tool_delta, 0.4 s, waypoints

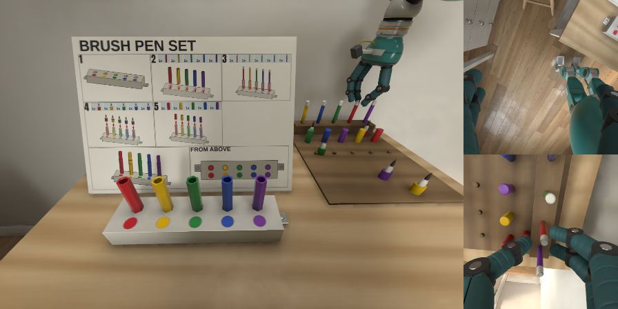R 374 162 490, -1 100 0, -18 0 98, 19, tips 0 -19 146, 12 18 147, -12 18 147. L -410 -141 -45, 1 100 0, 91 -1 41, 126, tips 0 75 145, 12 -74 147, -12 -74 147. Base. Head -24 37. Camera 277, 0 60 80, 100 0 0

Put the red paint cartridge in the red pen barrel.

R500501508500500500499i500500500m500499500 L500500500 B500500500
